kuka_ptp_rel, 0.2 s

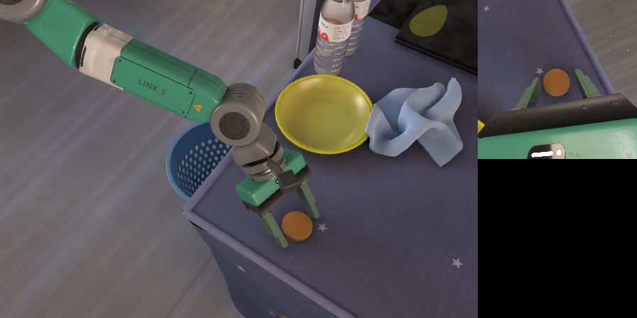R joints 52 47 -90 62 24 -41 -136, 635 -155 686, 59 -14 -80, -22 -97 1, 64. Torso joints 164. Camera 748 -438 1384, -33 41 -85, 82 57 -4

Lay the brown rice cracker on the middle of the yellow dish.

PTP_REL {A1 -0.01, A2 0.00, A3 -0.01, A4 -0.07, A5 0.05, A6 0.03, A7 -0.03}
GRIP(51.4)
